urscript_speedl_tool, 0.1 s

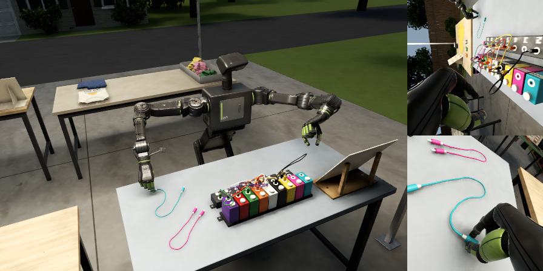R -298 916 1095, 6 100 2, 19 1 -98, 1, tips 16 35 125, 17 57 126, 7 46 62, -10 43 55, -22 41 51. L 475 661 1080, -4 70 -71, 100 0 -5, 13, tips 15 -27 124, 16 -66 126, 7 -44 74, -10 -40 66, -21 -39 59. Base. Camera 935, -2 49 87, 100 4 0

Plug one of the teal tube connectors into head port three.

speedl(in_tool([-0.002, 0.000, 0.007, 0.00, 0.00, 0.00]), a=5) # right
rq_move(254) # right
set_thumb([-0.004, -0.031, 0.013]) # right
set_index([-0.005, 0.031, 0.023]) # right
set_middle([0.000, 0.000, 0.000]) # right
set_ring([0.000, 0.000, 0.000]) # right
set_little([0.000, 0.000, 0.000]) # right
speedl(in_tool([0.000, 0.000, 0.000, 0.00, 0.00, 0.00]), a=5) # left
rq_move(220) # left
set_thumb([0.000, 0.000, 0.000]) # left
set_index([0.000, 0.000, 0.000]) # left
set_middle([0.000, 0.000, 0.000]) # left
set_ring([0.000, 0.000, 0.000]) # left
set_little([0.000, 0.000, 0.000]) # left
set_base([0.000, 0.000, 0.00])
